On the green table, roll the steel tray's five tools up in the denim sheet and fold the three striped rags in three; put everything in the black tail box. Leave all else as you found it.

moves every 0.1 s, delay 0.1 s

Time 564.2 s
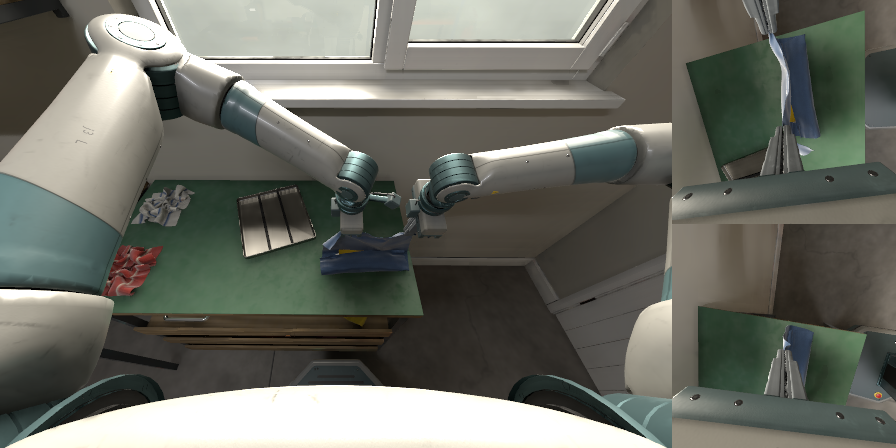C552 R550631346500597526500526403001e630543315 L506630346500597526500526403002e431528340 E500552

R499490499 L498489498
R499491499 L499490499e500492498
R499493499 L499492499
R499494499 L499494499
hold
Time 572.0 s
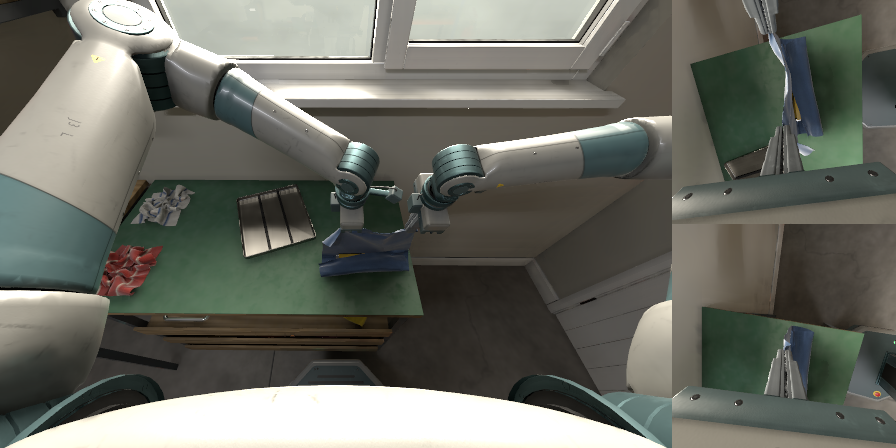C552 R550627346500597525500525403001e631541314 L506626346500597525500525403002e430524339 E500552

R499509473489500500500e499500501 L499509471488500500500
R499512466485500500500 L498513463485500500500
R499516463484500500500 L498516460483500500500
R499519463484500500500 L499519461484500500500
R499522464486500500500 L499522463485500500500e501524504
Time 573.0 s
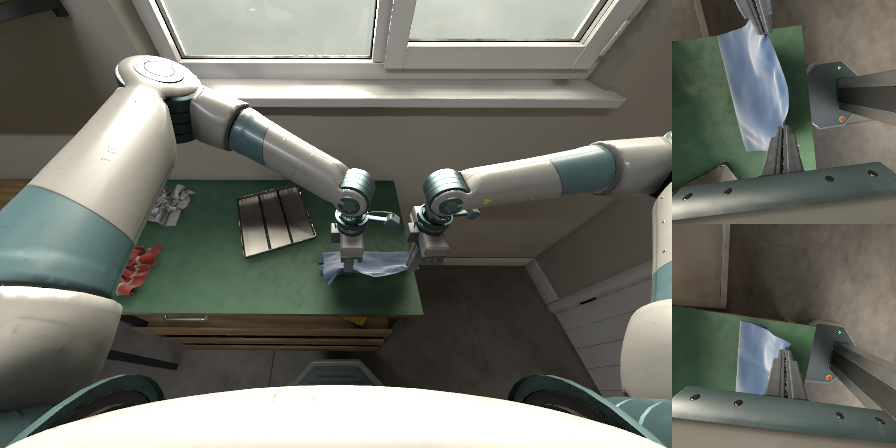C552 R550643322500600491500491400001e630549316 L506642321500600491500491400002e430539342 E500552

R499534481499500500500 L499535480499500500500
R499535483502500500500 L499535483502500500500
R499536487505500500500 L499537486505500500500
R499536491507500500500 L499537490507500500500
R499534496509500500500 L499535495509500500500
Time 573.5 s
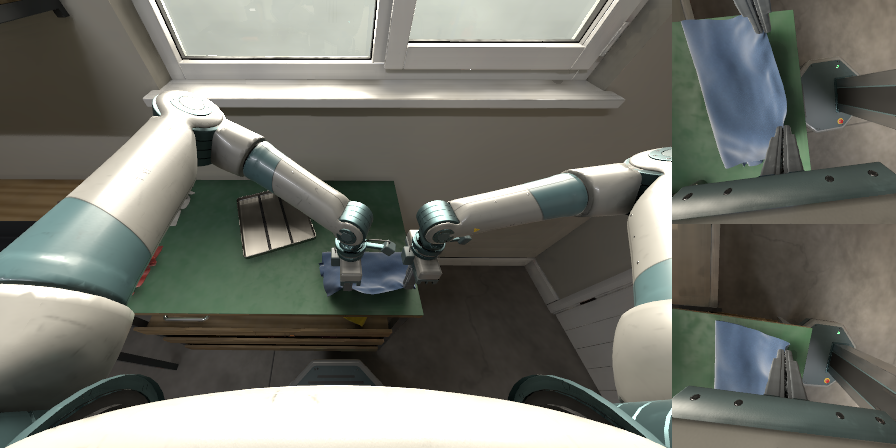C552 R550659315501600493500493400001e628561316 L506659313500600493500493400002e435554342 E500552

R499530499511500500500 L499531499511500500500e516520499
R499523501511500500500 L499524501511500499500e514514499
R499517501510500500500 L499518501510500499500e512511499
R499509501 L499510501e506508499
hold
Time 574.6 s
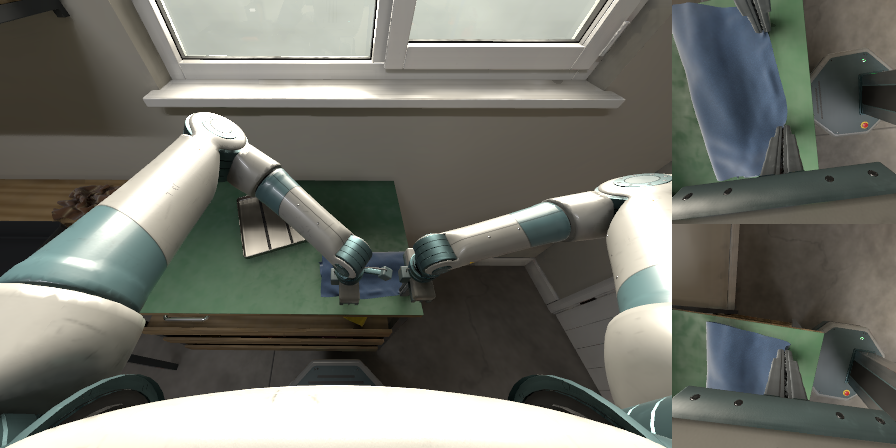C552 R550669316500600507500507400007e628570315 L506669314500600507500507400012e440560342 E500552

hold
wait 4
R499489497497500500506 L498491496500500500508
R500480497494500500514e503480503 L496482496500500500520
R501471505494500500500e504472503 L488473503498500500500
R503470515496500500518e506471501 L479471513495500500507
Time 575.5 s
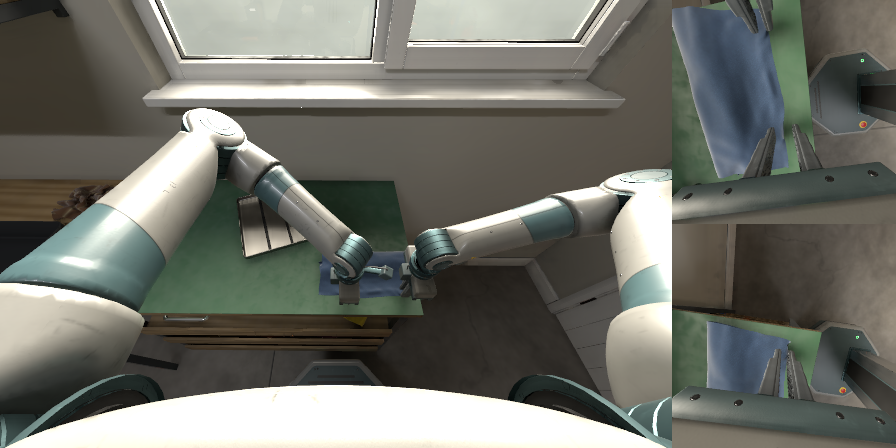C552 R550665316500600503500503400011e628566315 L505665313500600506500506400032e439557342 E500552

R505477528e505476500 L472477525494500500500
R506486536499501500517e504481500 L470487532495500500503
R506496538e500488502 L472497534
R506503536 L475503531
R505507530 L481507526
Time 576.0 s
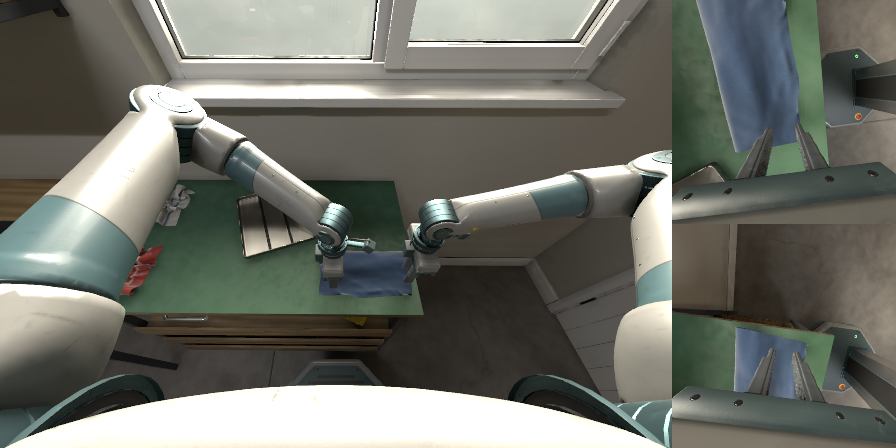C552 R553659327500600500499500400030e630559315 L495660324500600500500500400042e426549342 E500552

R503508523 L485508520
R501505514 L491506512
L495503505
R499500502
hold
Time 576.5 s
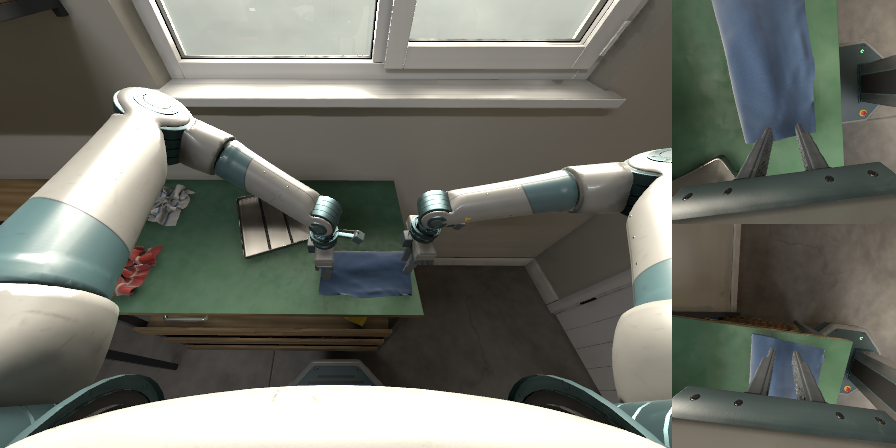C552 R554662335500600500499500400030e629559316 L491662331500600500500500400042e419550341 E500552

hold
R499500499 L499501499
R499503499 L499503500
R499505499 L499505500
R499506499 L500506500
R499506500 L500506500
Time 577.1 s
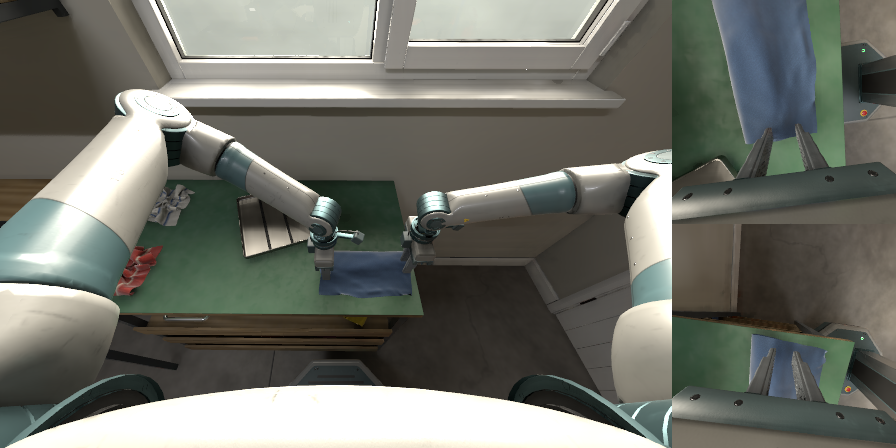C552 R554663335500600500499500400030e628560317 L490663331500600500500500400042e420550341 E500552

R499507500 L499507500
R498507499 L499507500
R498507499 L499507500
R499506499 L499506500
R499506500 L499506500
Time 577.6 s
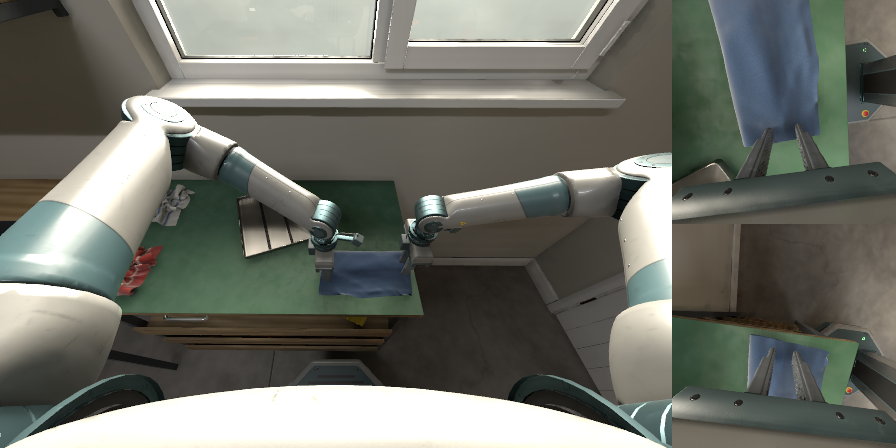C552 R553666335500600500499500400030e628562317 L491666331500600500500500400042e420553341 E500552

R499506499 L499507500
R499507499 L500507500
R499507499 L500507500
R499505499 L499505500
R499503499 L499503500
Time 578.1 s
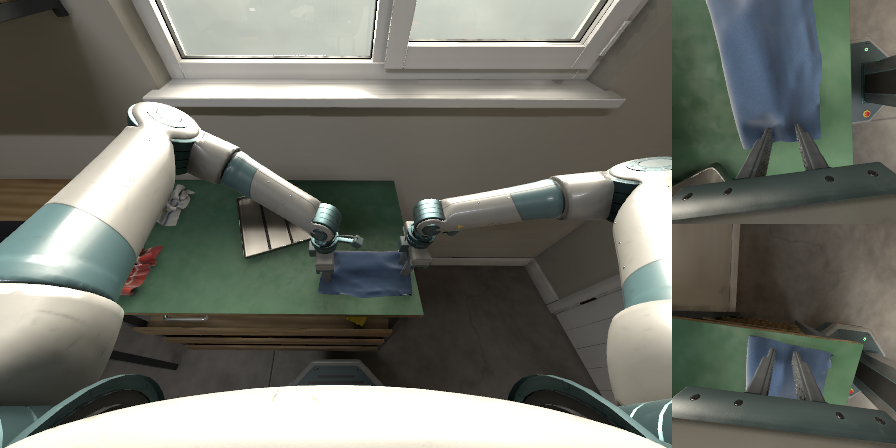C552 R553669336500600500499500400030e627564317 L491670332500600500500500400042e420555341 E500552

hold
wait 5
R499500500 L499501499
R499501500
R499502499500500500497 L499501499500500500496
R500502499 L499501500
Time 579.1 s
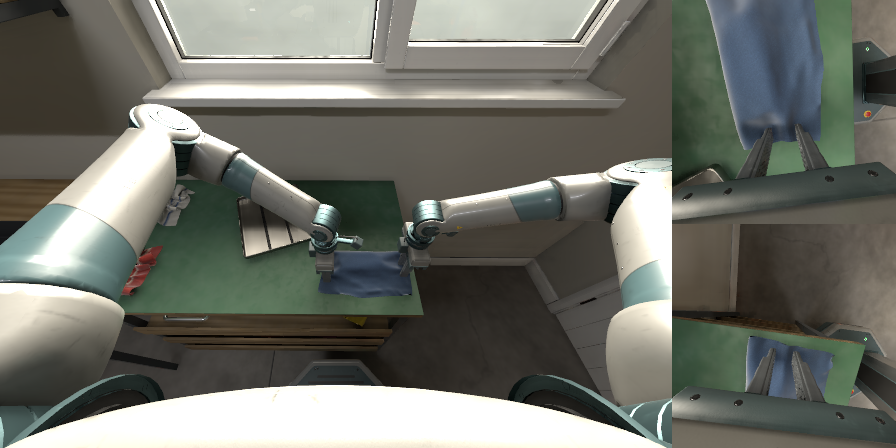C552 R553670336500600501499501400030e627565317 L491670332500600501500501400042e420556341 E500552

R500502500500500500496 L499501501500500500495
R500501500 L499501502
R500501500 L499501502500500500496
R500501501500500500497 L499502503
R500501501500500499494 L499501503500500500494
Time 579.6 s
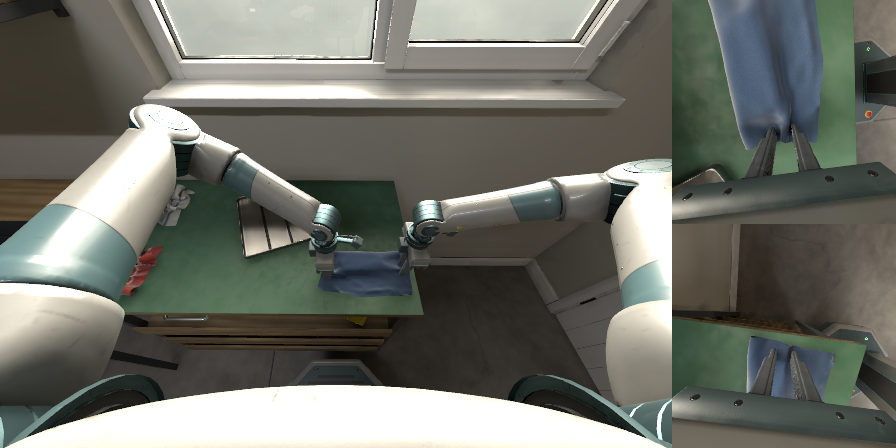C552 R553670336500600501499501400022e627565317 L491670333500600501500501400028e420556341 E500552

R500502501 L499501503
R500502501 L499501503500500500496
R500501502500500500497 L499502503
R500501502500500500494 L499502503500500500495
R500501502 L499501504
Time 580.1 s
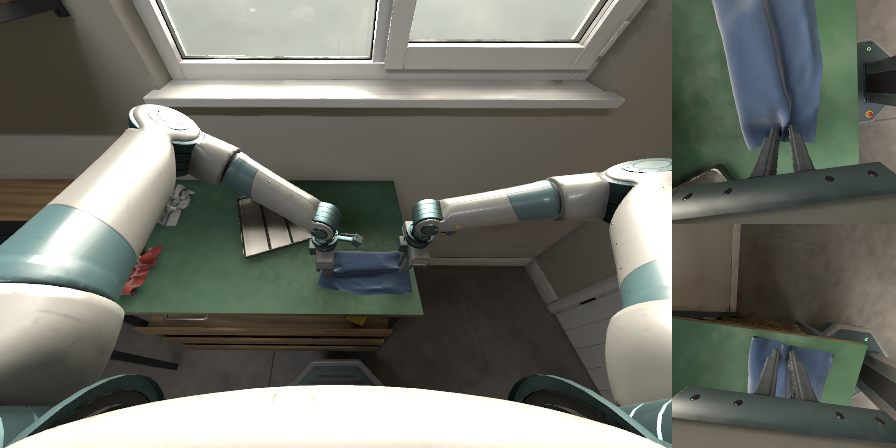C552 R553670337500600501499501400017e626565318 L491671334500600501500501400019e420556341 E500552

R500501503500500500493 L499501504500500501493
R500501503500500500493 L499501504500500501493
R500502503
R500502502501500499500
hold
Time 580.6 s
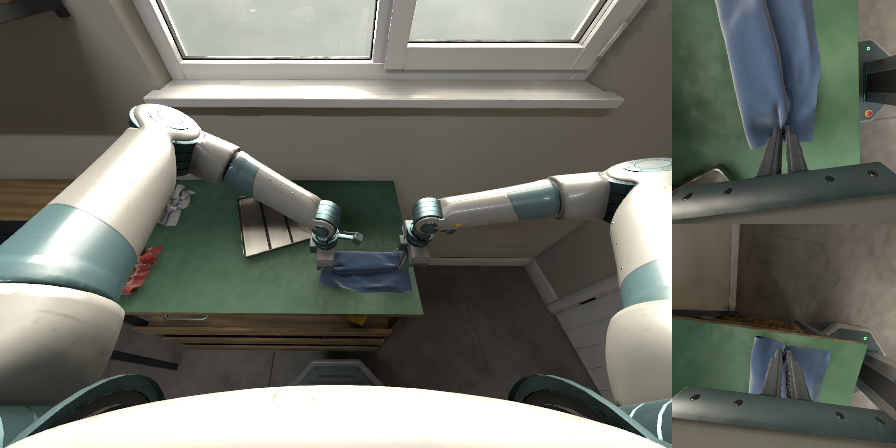C552 R553670338499600500499500400007e626565318 L491670335500600500499500400008e421556342 E500552

R500501502
L498501502
hold
hold
hold
L498502501
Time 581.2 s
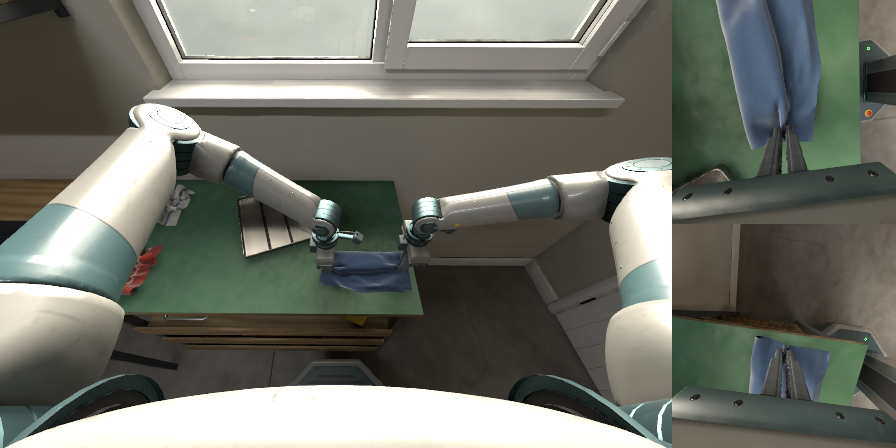C552 R553670338500600500500500400007e626564318 L491670335500600500499500400008e420556341 E500552

hold
hold
L498501501
hold
R500502501
hold
L498502501
R500501500
hold
hold
R500502501 L498501501
hold
hold
L498502501
R500501500
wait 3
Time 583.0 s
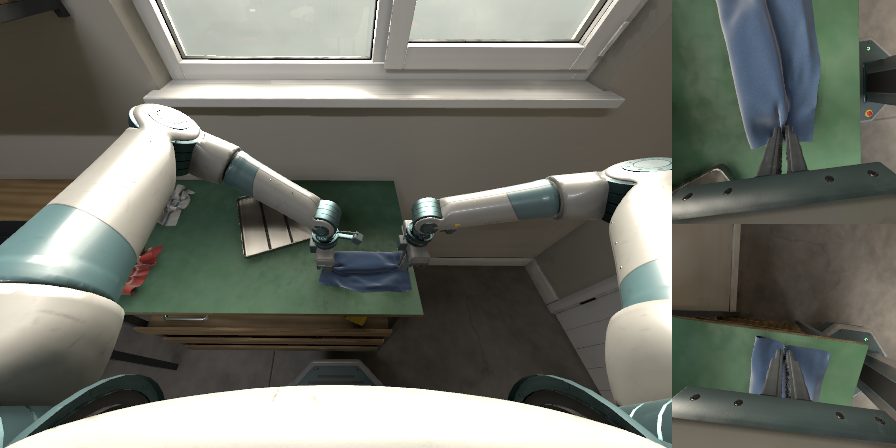C552 R553670338500600500500500400006e626565318 L491670335500600500499500400008e420556341 E500552

L498501501
R500502501
hold
L498502501
R500501501
hold
hold
hold
R500502500 L498501501
hold
hold
R500501501 L498502501
hold
hold
hold
hold
R500502501
L498501501
hold
R500501500 L498502501
hold
hold
hold
R500502501 L498501501
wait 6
R500498501 L498498502
R500495501 L498495502
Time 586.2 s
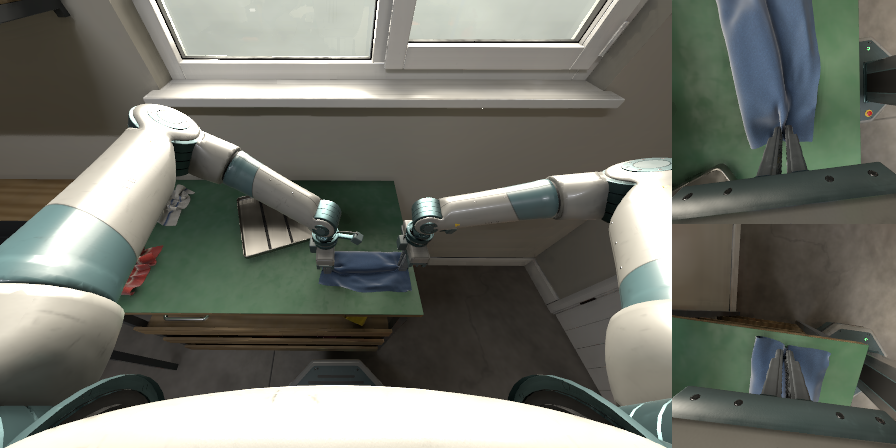C552 R553670338500600500500500400006e626565318 L491670335500600500499500400008e420556341 E500552

R500490502 L498490503
R500485502501500500500 L498486503501500500500
R500482503503500500500 L498483504503499499495
R500482502505500500500 L499482504505499499500
R500484503506500499495 L499483503506499500500
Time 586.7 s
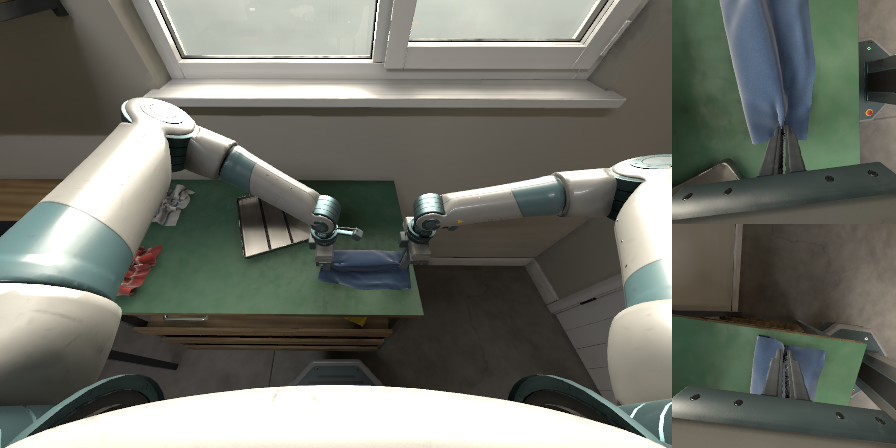C552 R553666338500600501500501400005e627562317 L490666336500600501500501400004e419553341 E500552

R499486503505500499500 L500485504506500500500
R499489503504500499500 L499488503
R499492502503500500500 L499491503503500500500
hold
L499496500
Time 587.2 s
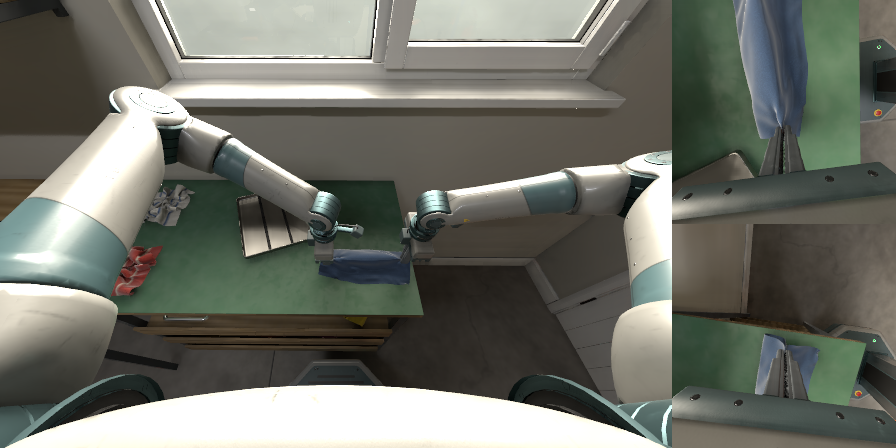C552 R553661340500600508500508400003e629560316 L490661338500600508500508400004e418549341 E500552

R499498499
hold
hold
hold
hold
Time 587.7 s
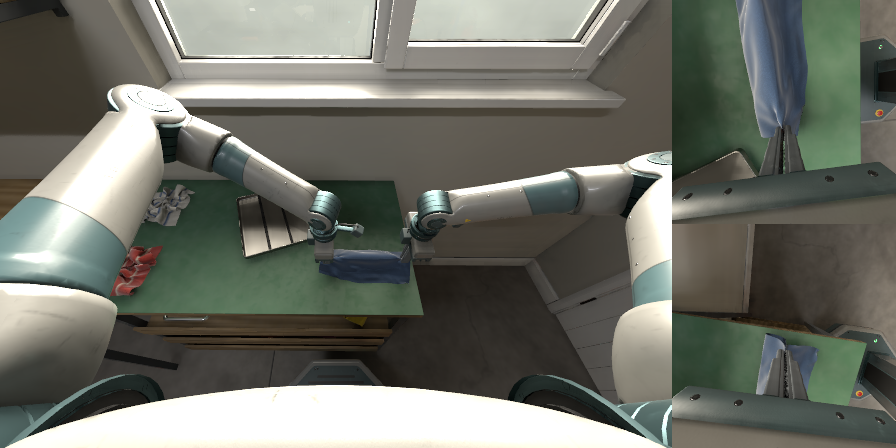C552 R553661340500600509500509400003e629560316 L490660338500600509500509400004e419549341 E500552

hold
hold
hold
hold
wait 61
R499495500502500499500 L499495500502500500500
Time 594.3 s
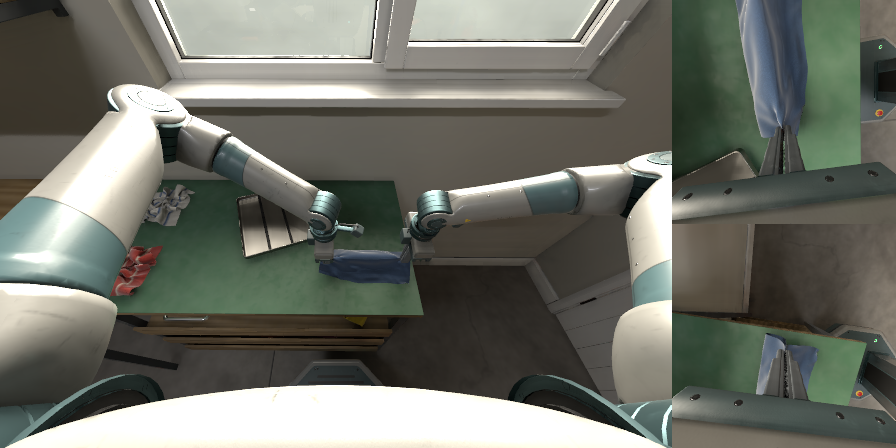C552 R553661340500600509500509400003e629560316 L490660338500600509500509400004e419549341 E500552

R499491501504500499500 L499491502504500500500
R499486503506499500500 L499486504506500500500
R499483506507499500500 L499482507507500500500
R500482508508500500500e504491498 L499481509508500500500e500486500
R499482510509500500500e502491499 L499481511509500499500e501486499
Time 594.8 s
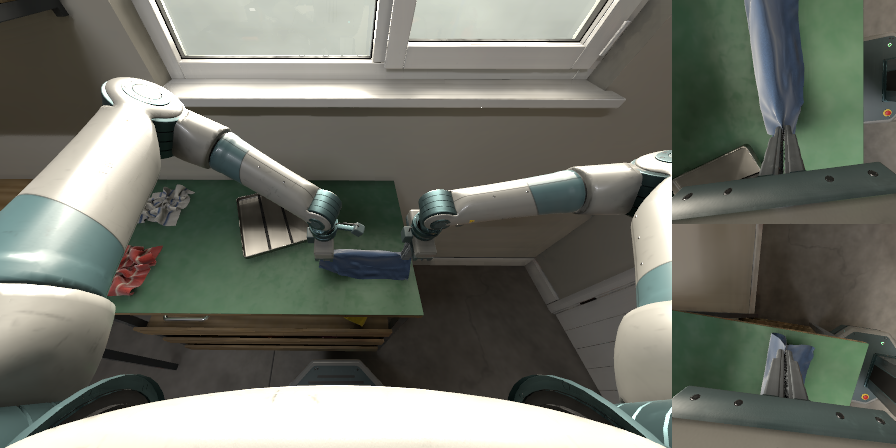C552 R553657341500599515500515401003e630559315 L490656340500599515500515401004e419546341 E500552

R499483511510500499500 L498481513510500499500
R499483513510500499500 L498482515511500500500
R499483516511500499500 L498482517511500500500
R500484518512500500500 L499484519512500500500
R500487519512500500500 L499487520512500500500
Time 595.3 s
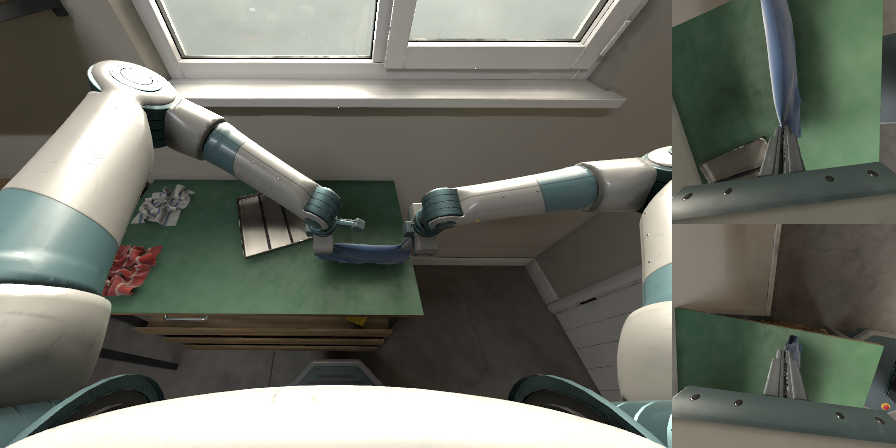C552 R553650347500596528500528404003e631556315 L490649346500596528500528404004e419541340 E500552

R500490519511500500500 L499491520511500500500
R500494520510500500500 L499493520510500500500
R500496521509500500500 L499495521509500500500
R500497521508500499500 L499496521508500500500
R499497521508500499500e496502504 L499497521508500500500
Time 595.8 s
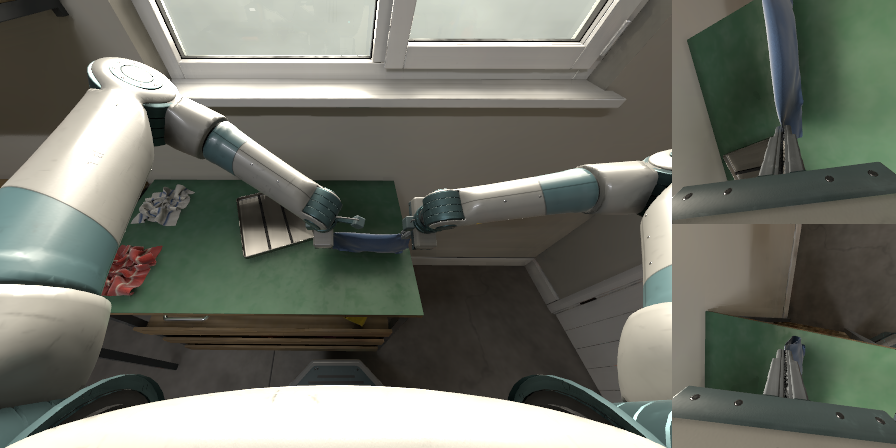C552 R553648356500591541500541409003e631557314 L490646355500591541500541409004e419540340 E500552

R499497519507500499500e496501504 L499498519507500500500
R499497517507500500500e496501503 L499498517507500500500
R499498513505500500500e497503502 L499498513
R500498510504500500500e499502501 L499498509504500500500
hold
